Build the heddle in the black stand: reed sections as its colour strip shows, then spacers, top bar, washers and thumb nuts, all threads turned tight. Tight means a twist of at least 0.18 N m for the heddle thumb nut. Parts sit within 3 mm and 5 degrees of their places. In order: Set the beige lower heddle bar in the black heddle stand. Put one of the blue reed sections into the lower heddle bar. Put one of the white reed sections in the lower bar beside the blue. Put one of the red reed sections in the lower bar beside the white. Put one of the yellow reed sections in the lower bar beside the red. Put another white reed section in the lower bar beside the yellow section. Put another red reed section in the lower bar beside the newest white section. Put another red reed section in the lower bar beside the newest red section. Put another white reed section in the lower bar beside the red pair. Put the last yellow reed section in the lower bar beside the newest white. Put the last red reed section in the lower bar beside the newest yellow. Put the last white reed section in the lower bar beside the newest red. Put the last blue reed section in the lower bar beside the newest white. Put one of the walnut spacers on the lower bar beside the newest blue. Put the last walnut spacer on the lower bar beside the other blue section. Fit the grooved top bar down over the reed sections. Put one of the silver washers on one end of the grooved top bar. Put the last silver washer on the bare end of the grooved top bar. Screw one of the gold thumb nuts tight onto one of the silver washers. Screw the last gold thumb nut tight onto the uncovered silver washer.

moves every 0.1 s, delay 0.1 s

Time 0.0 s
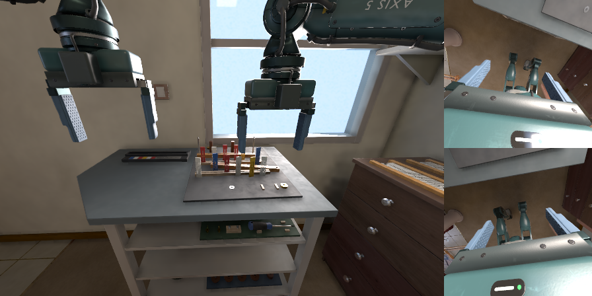C522 R524531320500600499599500513110e587491280 L455522312500600500599500512110e409486255 E493522

hold
R500498500 L500499500
R500495500e500495500 L500495500e500495500
R500489500e500488500 L500489500e500488500
R500484500e500483500 L500483500e500482500
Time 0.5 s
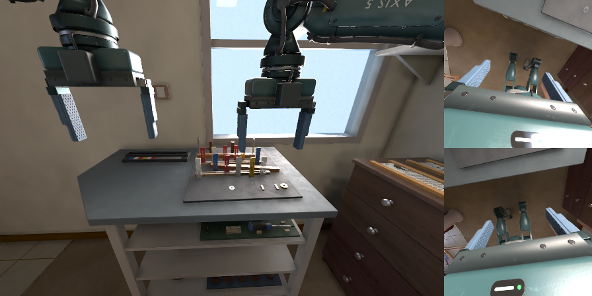C522 R524531320500600499599500513110e587491280 L455522312500600500599500512110e409486255 E493522

R500479500e500480500 L500479500e500480500
R500475500e499478500 L500475500e501479500
R500474500e499478500 L500475500e501479501
R500478500e500479500 L500478500e501479500
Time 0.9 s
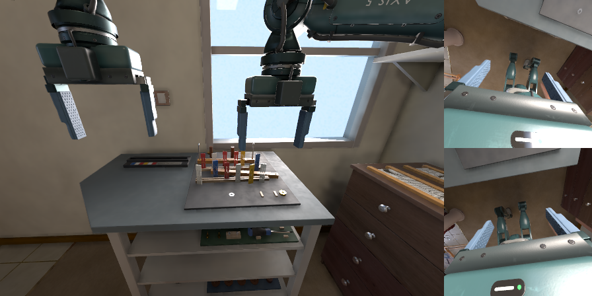C522 R524530320500600499599500513110e586491280 L455521312500600500599500512110e409486255 E493522

R500480500e500479500 L500480500e500479500
R500480500e500479500 L500479500e500479500
R500479500e500479500 L500479500e500479500
R500478500e500479500 L500479500e500479500
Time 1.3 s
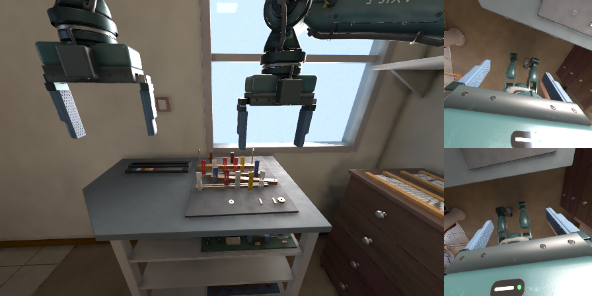C522 R524530320500600499599500513110e586491280 L455521312500600500599500512110e409486255 E493522

R500480500e500479500 L500480500e500479500
R500479500e500479500 L500479500e500479500
R500479500e500479500 L500478500e500479500
R500480500e500479500 L500479500e500479500
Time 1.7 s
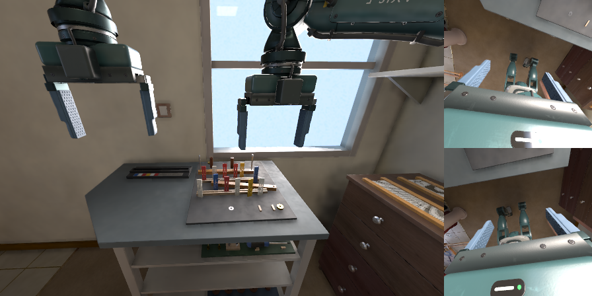C522 R524530320500600499599500513110e586490280 L455520312500600500599500512110e410486255 E493522

R500481500e500480500 L500481500e500480500
R500480500e500480500 L500481500e500480500
R500480500e500480501 L500480500e499480500
R500480500e500480501 L500480500e499479500
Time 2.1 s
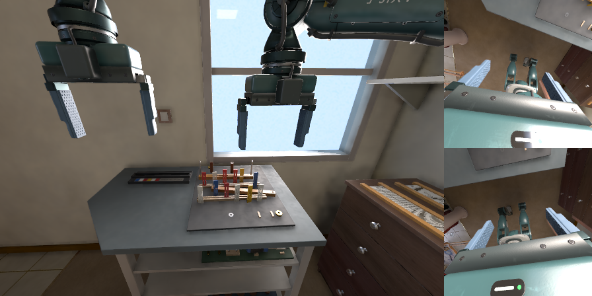C522 R524530320500600499599500513110e586491280 L455521312500600500599500512110e409486255 E493522

R500479500e500479500 L500480500e500479500
R500478500e500479500 L500479500e500479500
R500480500e500479500 L500479500e500479500
R500483500e501479500 L500482500e499479500
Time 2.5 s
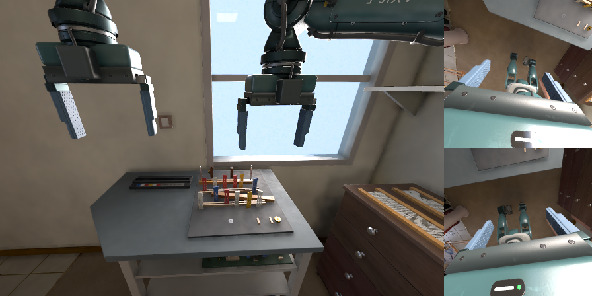C522 R524530320500600499599500513110e586491280 L455521312500600500599500512110e409486255 E493522

R500488500e502483500 L500488500e498482500
R500494500e501491500 L500494500e499491500
hold
hold
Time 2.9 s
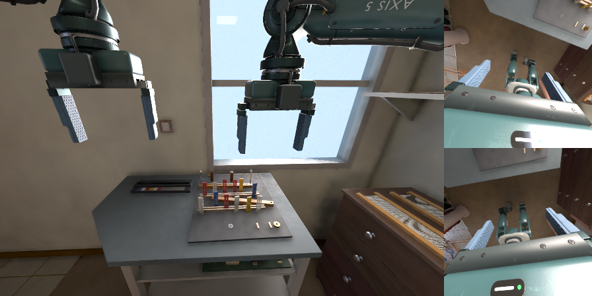C522 R524532320500600499599500513110e587491280 L455523312500600500599500512110e409486255 E493522

hold
hold
B500501498
B502503492
B504506483
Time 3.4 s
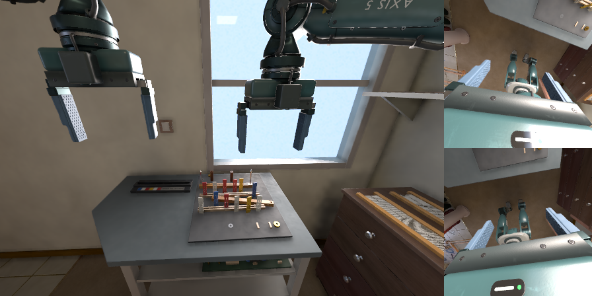C522 R524531320500600499599500513110e587491280 L455522312500600500599500512110e409486256 E493522

B506509474
B507512465
B509515457
B511518450
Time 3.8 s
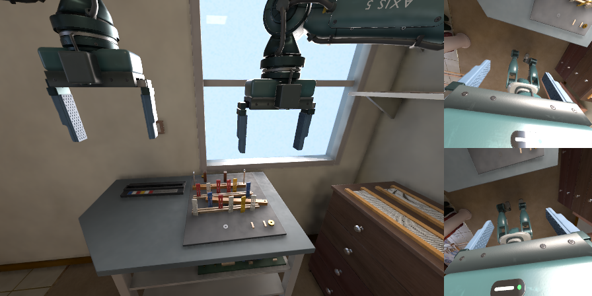C522 R524531320500600499599500513110e587491279 L455522312500600500599500512110e409486257 E493522

B513520443
B515522437
B516524430
B517526425
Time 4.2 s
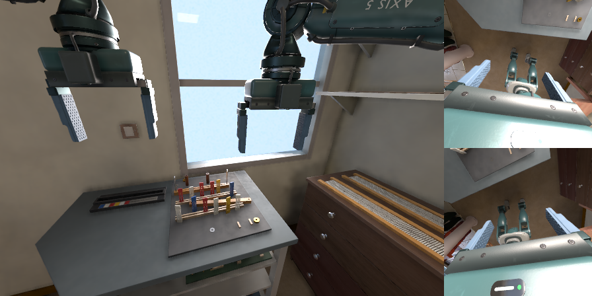C522 R524531320500600500599500513110e587491278 L455522312500600500599500512110e408486259 E493522

B518526422
B519527420
B520528417
B520529416
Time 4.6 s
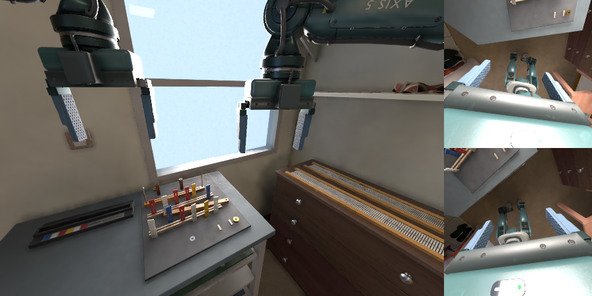C522 R524531320500600500599500513110e587491278 L455522312500600500599500512110e408486259 E493522

B519528417
B519527419
B519527420
B518526424
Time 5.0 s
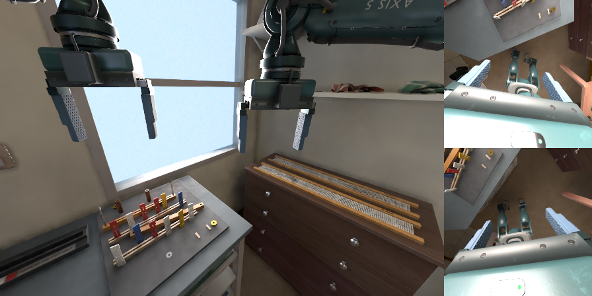C522 R524531320500600500599500513110e587491278 L455522312500600500599500512110e408486259 E493522

B516525428
B515523433
B514521439
B513519445
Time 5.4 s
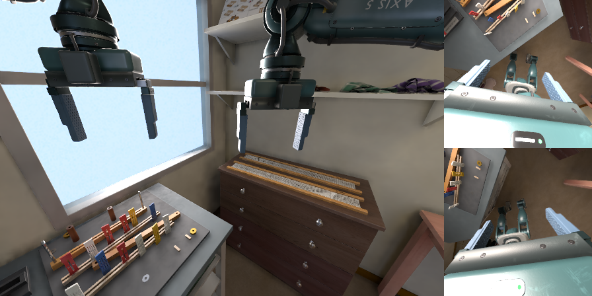C522 R524531320500600500599500513110e587491279 L455522312500600500599500512110e409486258 E493522

B510516453
B508514460
B507511469
B505508477
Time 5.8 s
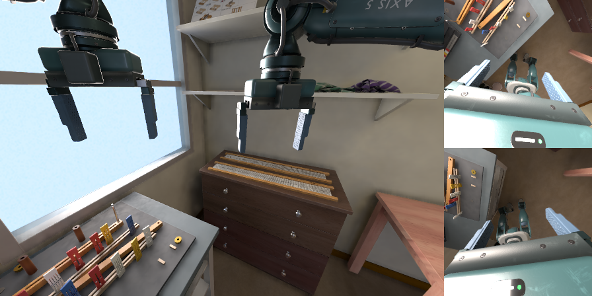C522 R524531320500600499599500513110e587491279 L455522312500600500599500512110e409486256 E493522

B503505486
hold
hold
hold
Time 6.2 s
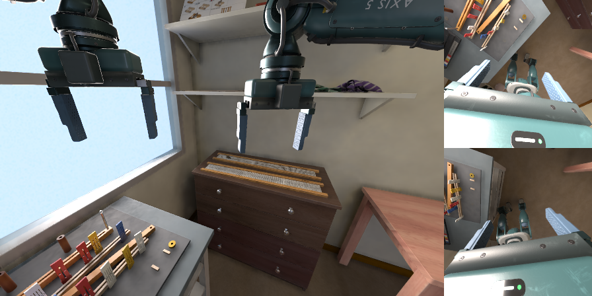C522 R524531320500600499599500513110e587491280 L455522312500600500599500512110e409486255 E493522

hold
hold
E509503
E533512
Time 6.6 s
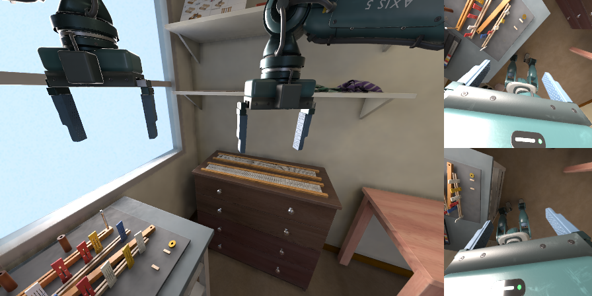C522 R525531320500600499599500512110e587491279 L455522312500600500599500511110e409486256 E493522

E566525
E600537
E624546
E636551
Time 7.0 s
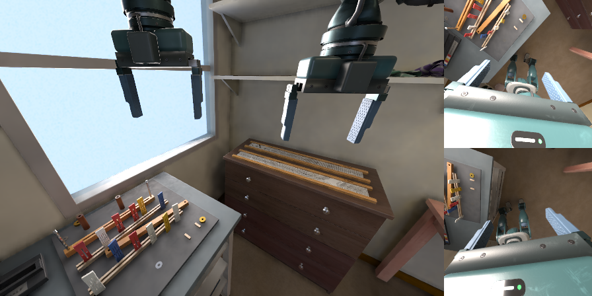C529 R555528306500600499597500477110e600488246 L487519323500600500597500476110e425483286 E513529

E633549
E614542
E583531
hold
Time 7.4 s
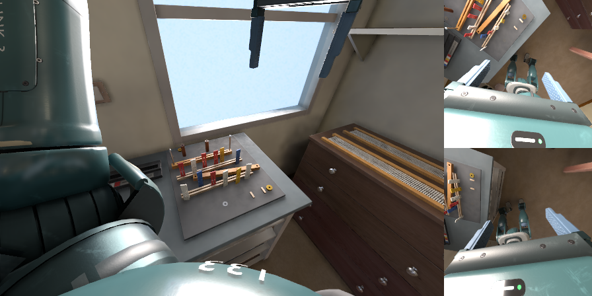C540 R587524270500600500574500432110e597483196 L536515318500600500573500432110e463479316 E543540

hold
hold
hold
hold
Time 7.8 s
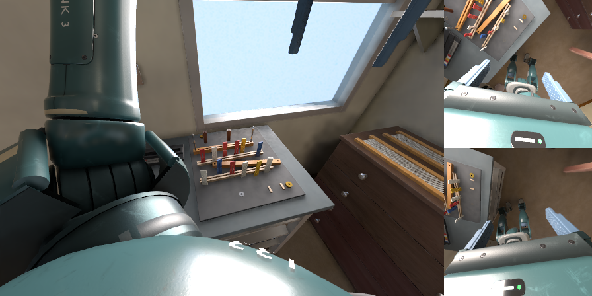C542 R590523264500600500568500427110e594483190 L543514315500600500568500427110e470478319 E547542

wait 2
L500503503500498500500
L499506506500495500460
L499511512500490500460
L498516517500486500460e496507510
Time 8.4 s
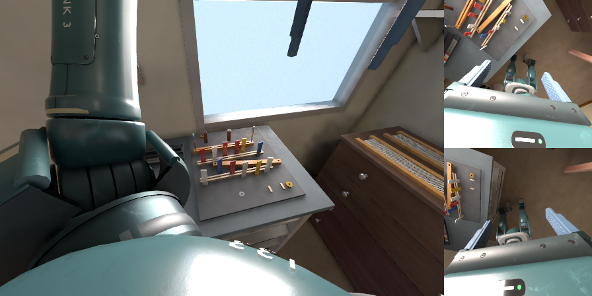C542 R590523264500600500568500427110e594483190 L542517318500600500573500432098e469479320 E547542

L498520521500483500460e496511515
L498521522500482500460
L498522523500481500460
L498522522500481500500e496514514
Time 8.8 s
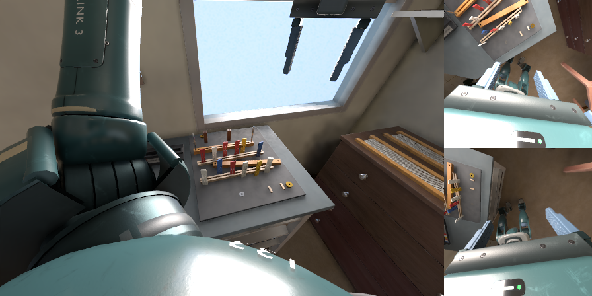C542 R590524264500600500568500427110e594483189 L542526327500600500589500454062e467483325 E547542

L497522522500481500500e497514515
L497522523500481500500e496511512
L498522523500481500500e497513512
L498522523501481500500e498515513
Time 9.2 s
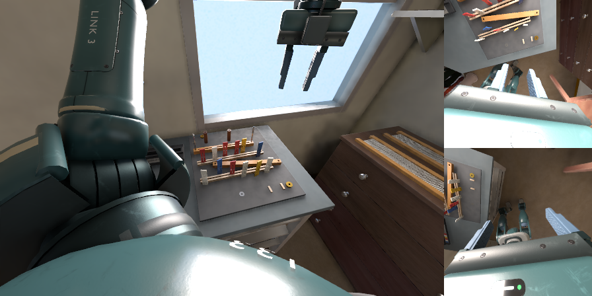C542 R590523264500600500568500427110e594483190 L541535337500600499598500481040e466489331 E547542

L498522523501481500500
L498522523500481500500e498512510
L498522522500481500500e499516512
L498522523500481500500e499518513
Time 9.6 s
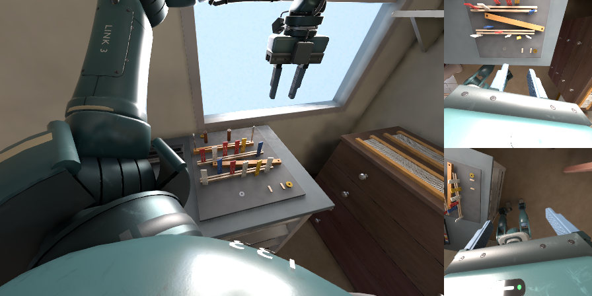C542 R590523264500600500568500427110e594483190 L540545347500600500600500509040e466495336 E547542

L498522523500481500500e499518513
L497522522501481500500
L497522523501481500500
L498522523500481500500e501517509
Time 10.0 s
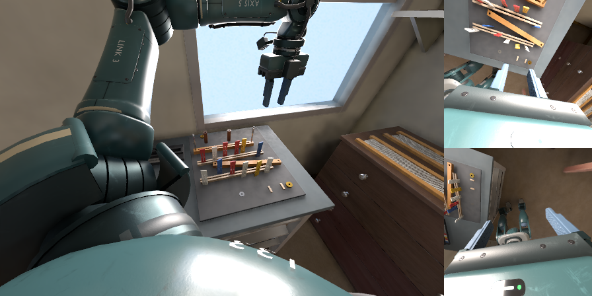C542 R590524264500600500568500427110e594483190 L539554356500600500593500537040e465501341 E547542

L498522523500481500500e501518509
L498523523500481500500
L498522523501481500500e502515508
L498522522501481500500e502516508
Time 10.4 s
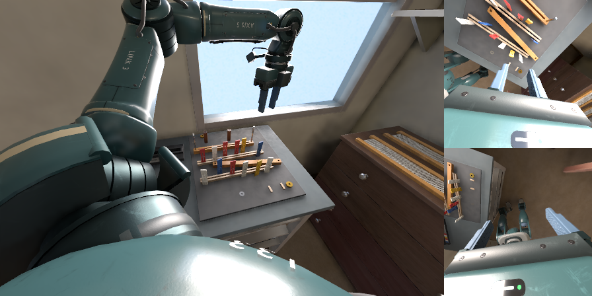C542 R590523264500600500568500427110e594483190 L538564366500600500578500562040e466508344 E547542

L497522522500481500500
L497522523500481500500
L498522523501481500500
L498522523501481500500e505517506
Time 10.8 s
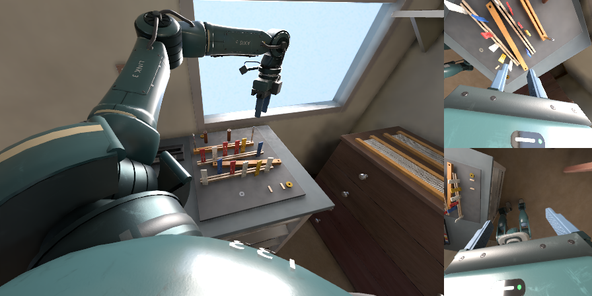C542 R590524264500600500568500427110e594483190 L537573376500600500558500582040e468514346 E547542

L498522523500481500500
L497522523500481500500
L498522522501481500500
L498522522501481500500
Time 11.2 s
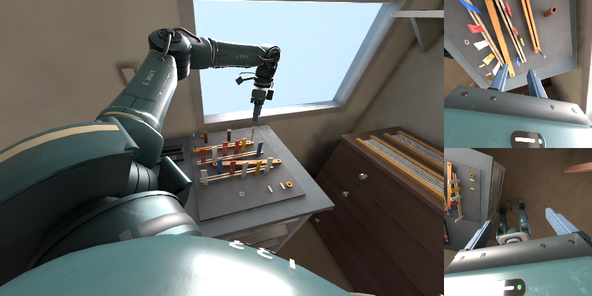C542 R590524264500600500568500427110e594483189 L536583386500600500532500595040e472520348 E547542

L498522523500481500500
L498522523500481499500
L498522523501481499500
L498521522501482500500
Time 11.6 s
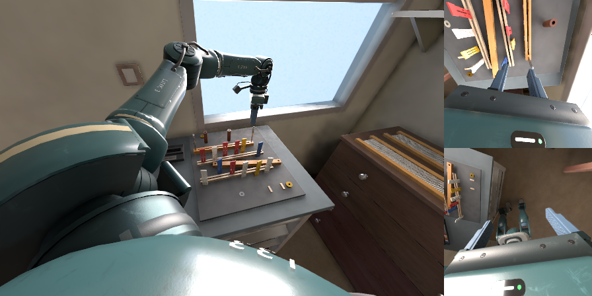C542 R590524264500600500568500427110e594483189 L535593396500600500504500600040e477527349 E547542

L498520521501483500500
L498518518501485500500
L498513513500489500500
L499508508500493500500
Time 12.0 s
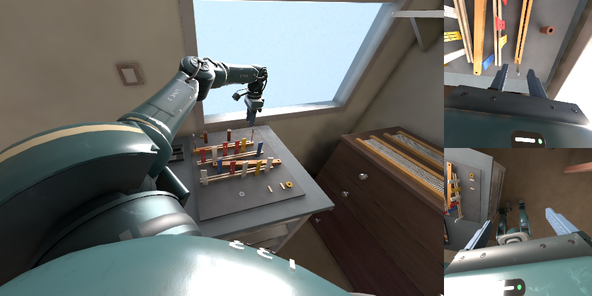C542 R590524264500600500568500427110e594483189 L534600403500600500482500598040e484534349 E547542

L500503504
hold
L500500500500500500500
hold
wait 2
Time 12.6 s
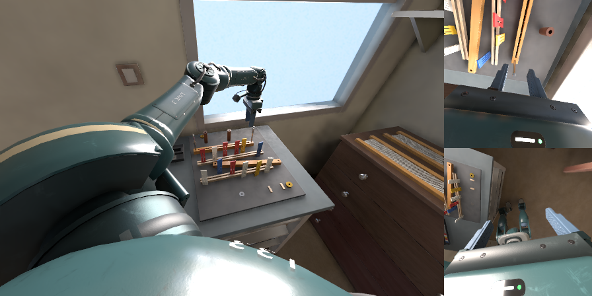C542 R590524264500600500568500427110e594483190 L534601404500600500479500598040e486535348 E547542

hold
L495503499
L488508497
L476516494
L467522492
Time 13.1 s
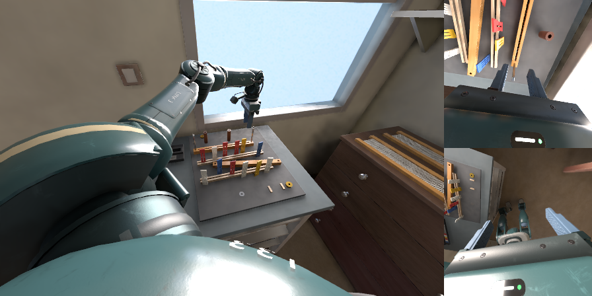C542 R590524264499600500568500427110e594483190 L529605403500600500479500598040e478534350 E547542

L460526490e454503505
L458528489e454506502
L457532489e458509500
L461534490e463515498
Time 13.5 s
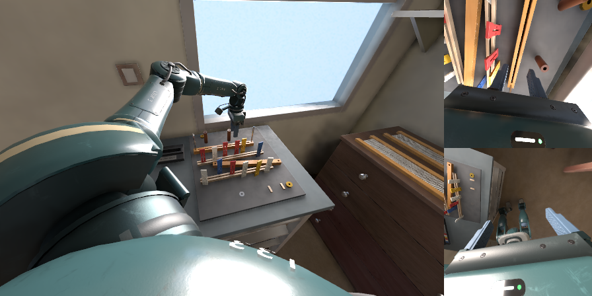C542 R590523264499600500568500427110e594483190 L512616399500600500479500598040e459536351 E547542

L473534493e477517498
L488531497
L496525498
L499517500
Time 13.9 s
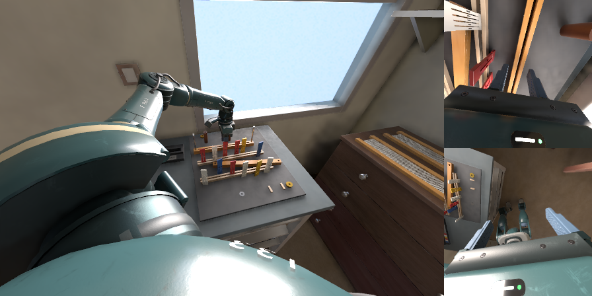C542 R590523264500600500568500427110e594483190 L504630397500600500479500598040e454542351 E547542

L500508500
L501503500
hold
L500500500500500500460
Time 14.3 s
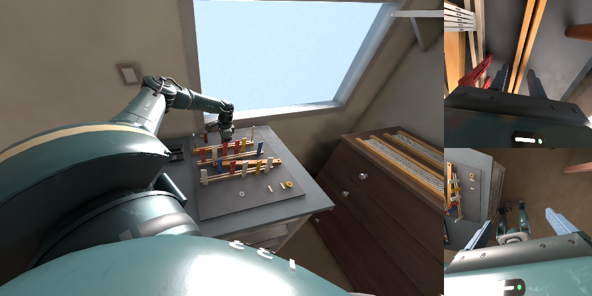C542 R590523264500600500568500427110e594483190 L504632397500600500479500598040e455543351 E547542

hold
hold
hold
hold
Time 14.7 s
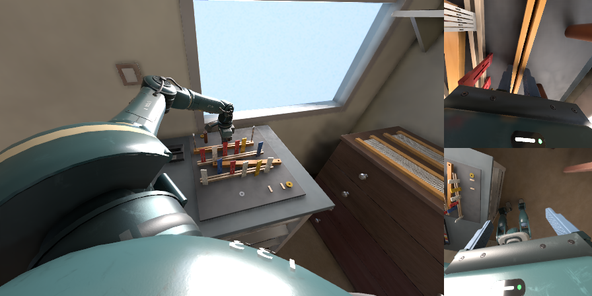C542 R590523264500600500568500427110e594483190 L504632397500600500479500598022e455543351 E547542

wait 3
L500494500
L500487500
L496476499
L490469498
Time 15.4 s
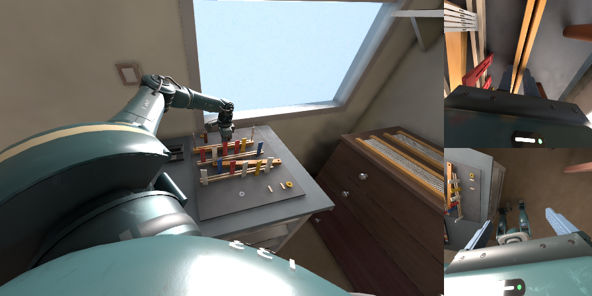C542 R590523264500600500568500427110e594483189 L504628397500600500479500598022e453541350 E547542

L476473496
L464483493500499500500
L454491492
L450495491
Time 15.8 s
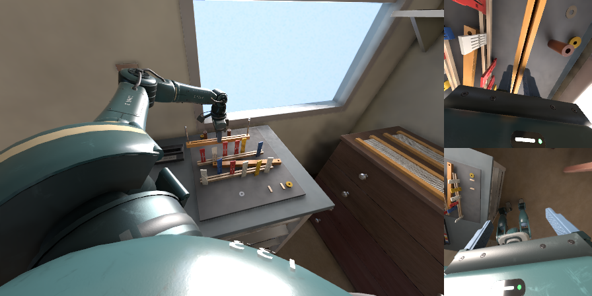C542 R590523264499600500568500427110e594483190 L492619395500600501479500598022e437538346 E547542

L447497491499498501500
L448497490
L448496491500498500500
L448496490500499500500
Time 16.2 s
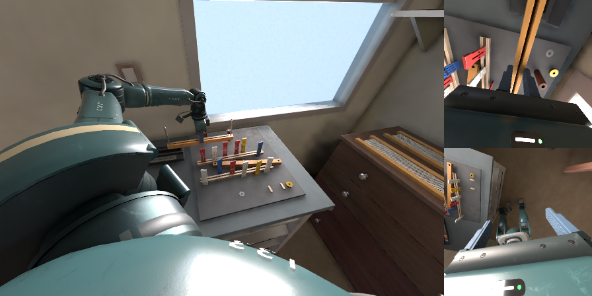C542 R590523264499600500568500427110e594483190 L470617391500600500477500597022e419542336 E547542

L448496490
L450497491
L454502492e477512474
L461506493e483512479
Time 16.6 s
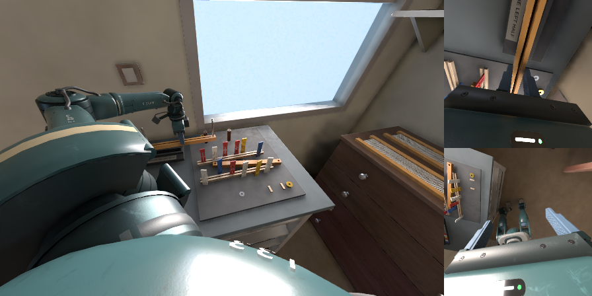C542 R590523264499600500568500427110e594483190 L448616387500600500476500597022e406546324 E547542

L477509496
L489511498
L496507499
L499502500
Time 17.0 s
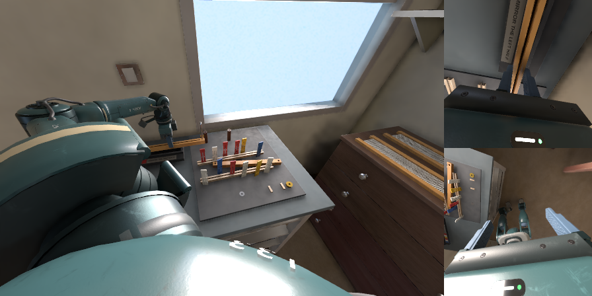C542 R590523264500600500568500427110e594483190 L439620386500600500476500597022e404548321 E547542

hold
hold
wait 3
L494500499
L486501498
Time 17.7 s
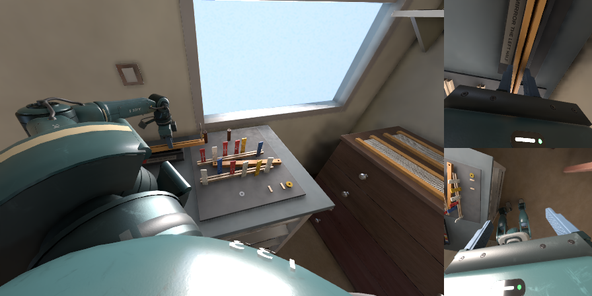C542 R590523264500600500568500427110e594483190 L439620386500600500476500597022e403548321 E547542

L472501496500501500500
L462501494500502500500
L452502492499502500500e487507478
L450503493500502500500e489508480
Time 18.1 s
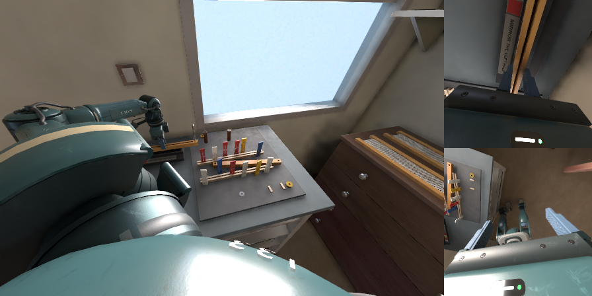C542 R590523264500600500568500427110e594483190 L425621384500600500478500598022e399550314 E547542

L458503494500501500500e492505485
L467504495e495503490
L481507497
L492509499
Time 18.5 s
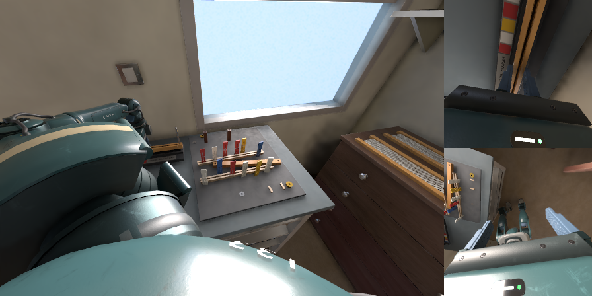C542 R590523264500600500568500427110e594483190 L409623382500600500479500598022e396552309 E547542

L498506500
hold
hold
hold
hold
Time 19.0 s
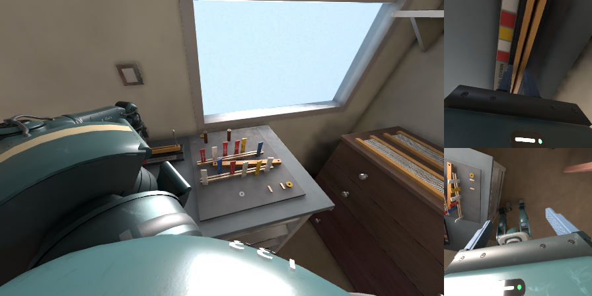C542 R590523264500600500568500427110e594483190 L408625381500600500479500598022e397552309 E547542

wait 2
L500500500500502500500
L501500501500503500500
hold
L500500500
L499501500500499500500
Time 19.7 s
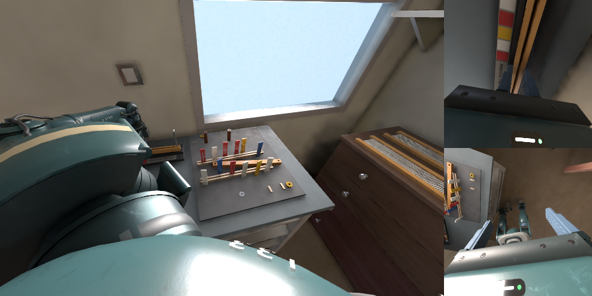C542 R590523264500600500568500427110e594483189 L408625382500600500482500598022e397552310 E547542

L500501500500498500500
hold
L500499501
hold
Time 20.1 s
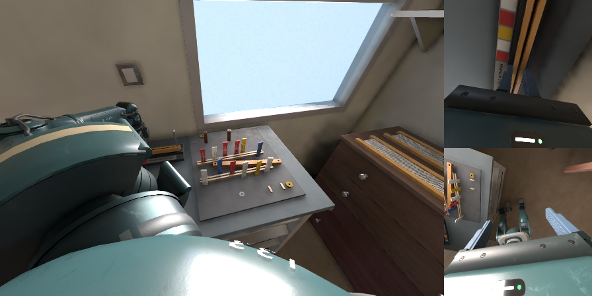C542 R590523264500600500568500427110e594483190 L408626382500600500480500598022e397552310 E547542

hold
hold
L501501500
L500503500
L500505500
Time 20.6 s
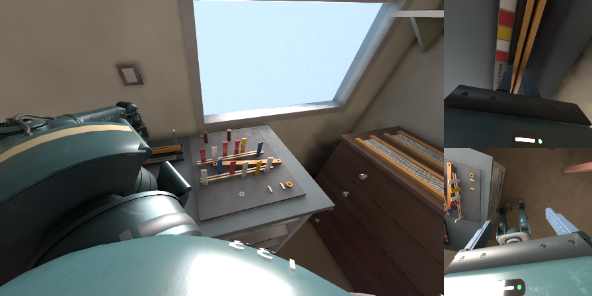C542 R590523264500600500568500427110e594483190 L408626382500600500480500598022e397552310 E547542

L500505500
L500506499
L500505500
L500505500
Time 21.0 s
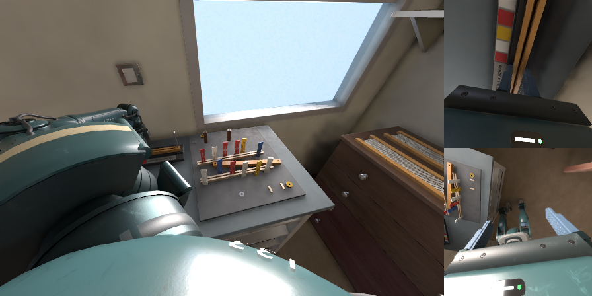C542 R590523264500600500568500427110e594483189 L408628382500600500480500598022e397552310 E547542

L500504500
L500503499
hold
L500500500
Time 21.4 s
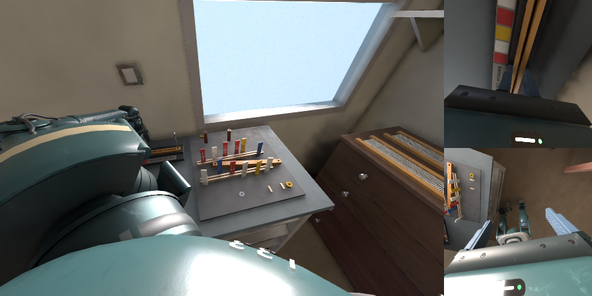C542 R590523264500600500568500427110e594483190 L408629382500600501480499598022e397552311 E547542

hold
hold
hold
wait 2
L500500499500500500512
